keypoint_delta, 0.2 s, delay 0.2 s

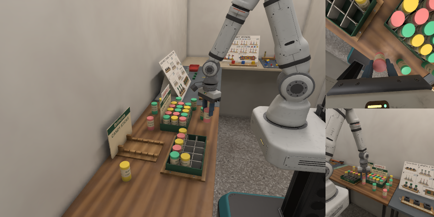R 207 463 859, 0 100 0, -49 0 87, 35. Base. Camera 569, -2 45 89, 100 4 0

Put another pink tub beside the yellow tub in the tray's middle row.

R465455432497500504503500493 B500500500
